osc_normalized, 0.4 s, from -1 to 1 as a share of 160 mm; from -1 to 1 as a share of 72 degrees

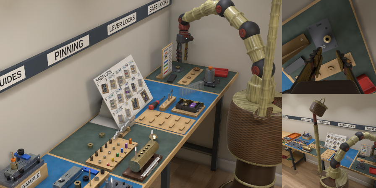R 668 -354 89, 0 2 -100, -41 -91 -2, 43. Base. Camera -405 2231 1137, 43 -79 -43, -88 -48 0

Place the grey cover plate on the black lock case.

[0.170, -0.083, -0.112, -0.006, 0.001, -0.115, 0.30, 0.000, 0.000, 0.000]
